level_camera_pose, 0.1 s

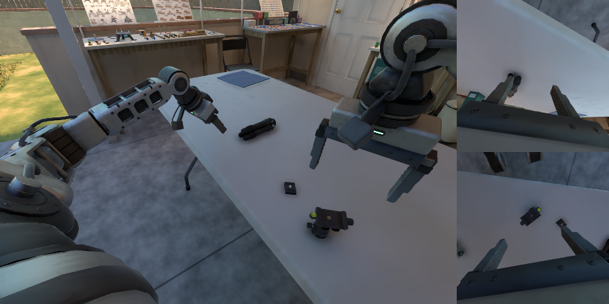R 205 234 238, 6 99 8, -79 0 62, 110. L -48 332 581, 42 82 40, -69 0 72, 76. Base. Camera 408, 0 61 79, 100 0 0
R551558309506599508421500562110 L488583395542582540431500572076 B500500500

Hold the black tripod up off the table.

R551558309507599508421500562110 L488583395542581540431500572076 B537499451
